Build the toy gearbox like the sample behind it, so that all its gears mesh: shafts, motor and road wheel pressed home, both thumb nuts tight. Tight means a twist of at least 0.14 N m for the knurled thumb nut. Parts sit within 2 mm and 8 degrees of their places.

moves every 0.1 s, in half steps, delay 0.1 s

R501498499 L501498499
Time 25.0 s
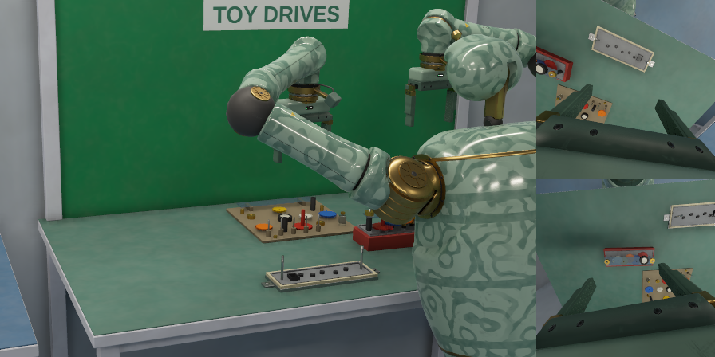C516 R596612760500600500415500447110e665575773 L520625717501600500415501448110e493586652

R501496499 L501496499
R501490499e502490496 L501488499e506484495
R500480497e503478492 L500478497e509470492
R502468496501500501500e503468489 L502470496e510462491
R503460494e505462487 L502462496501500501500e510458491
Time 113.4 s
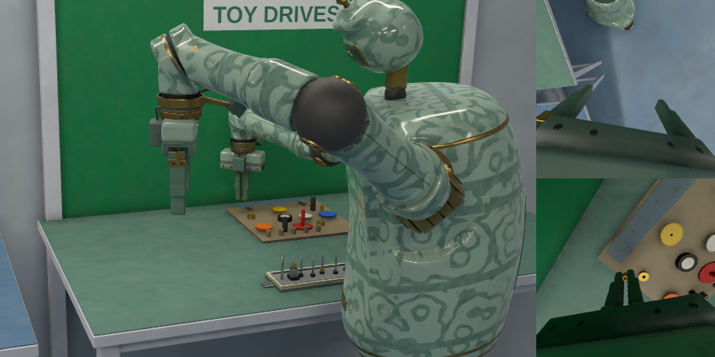C516 R485679812500600500597500476009e538629762 L468604568500600501504501400110e519559517

R501498499
R501492499 L501492499
R501482499e506478503 L503480500e506480503
R500470500e506460503 L503468500e507466505
R504456502e504452502 L503456500e508458506
R503450500e504452502 L503450500e508456506
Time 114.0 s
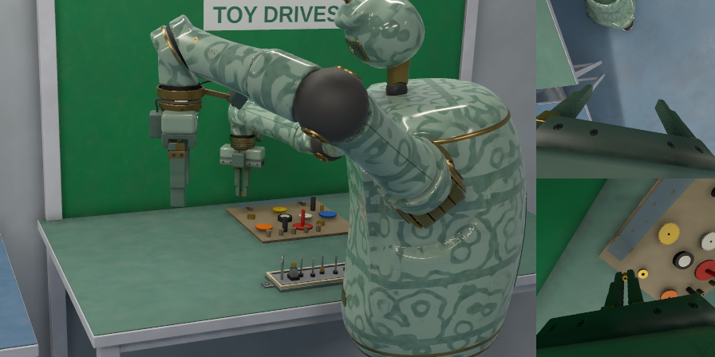C516 R485674812500600500597500476009e539622763 L468599568500600501504501400110e520552518

R500454500e503454500 L501454499e508456506
R500460500e501458499 L501462499e507460505
R500464500e500462497 L500466500e506464503
R500464500e500464497 L500466500e506464503
R501466499e500464497 L501464501e506466503
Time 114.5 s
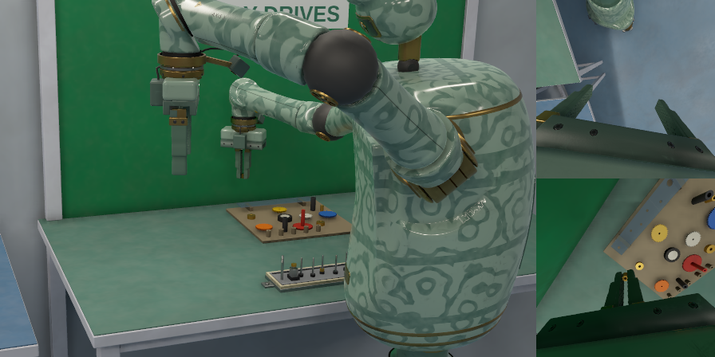C516 R485662812500600500597500476009e539610763 L469587568500600501504501400110e522542520

R501464499e500462497 L501464501e504464502
R500464500e499460496 L501464499e504462502
R500462500e497460497 L501462499e506462503
R500466500e499464496 L500466500e504464502
R500464500e500462497 L500464500e503464503
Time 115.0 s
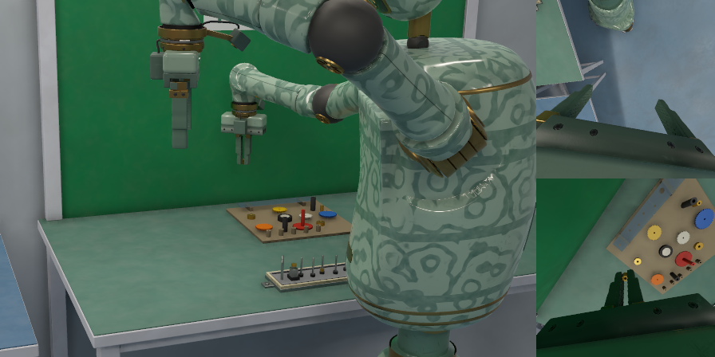C516 R485652812500600500597500476009e538600762 L469577568500600501504501400110e523532521

R500464500e500462497 L500464500e504464502
R501464501e499462496 L500466500e504464502
R501462499e499462496 L501464499e504462502
R501460499e499460496 L499460499e503460503
R500460500e497458497 L499460499e503460503
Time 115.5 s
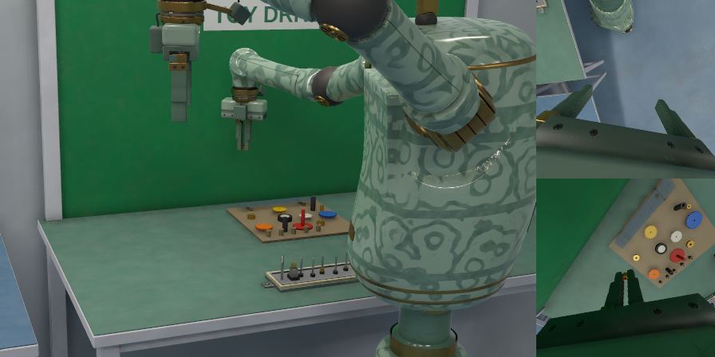C516 R485642812500600500597500477009e537589761 L469568568500600501504501400110e524521522

R500462500e496460496 L500462500e503462503
R500466500e496462496 L500466500e501464501
R500474500e495462494 L500474500e500470500
R500486500e496476496 L500488500e499482499
hold
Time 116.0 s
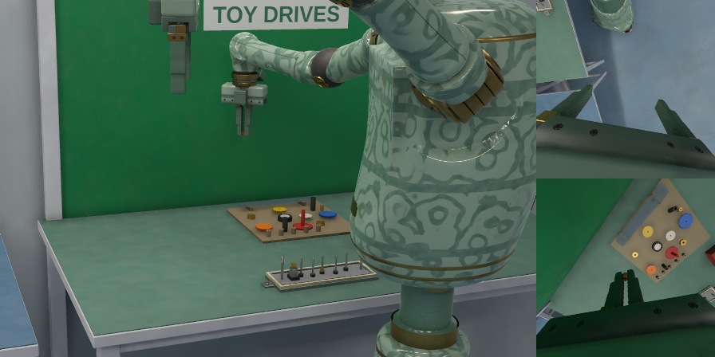C516 R485634812500600500597500476009e536579760 L468559568500600501504501400110e524513523

hold
hold
hold
hold
R505490493
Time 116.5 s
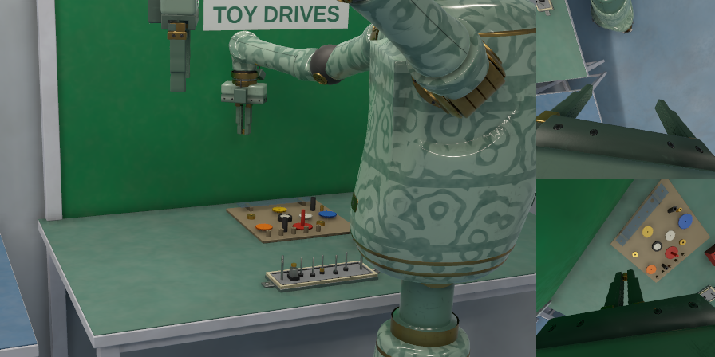C516 R485634812500600500597500477009e536579760 L468559568500600501504501400110e524513523

R507484480500502500500
R516488455500510500500e556534505
R526494430500518500500e579544503
R534502412500520500500e589540502
R537510401497522500500e586530499
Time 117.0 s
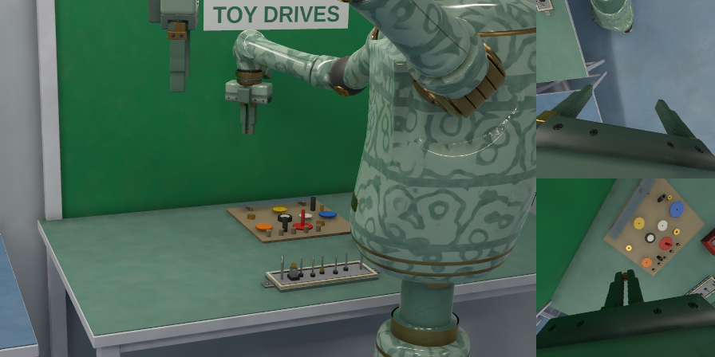C516 R490632798499600502594501466009e553588761 L468559568500600501504501400110e524513523

R538514397497522500500e579524495
R538516397497522500500e570522490
R538518400497522500500e563518489
R538520400497522500500e556516487
R537522398497522500500e550514487
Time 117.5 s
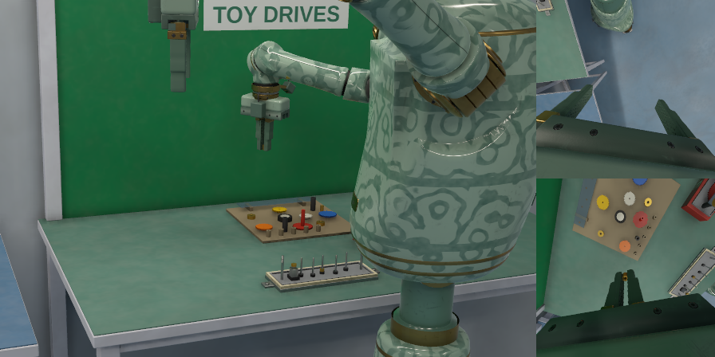C516 R501636771499600501585501448009e572594759 L468559568500600501504501400110e524513523

R535524400497522500500e543514485
R537526401497522500500e539514483
R537526401497524500500e536514483
R537528401497524500500e532514482
R537530401497522500500e528516480
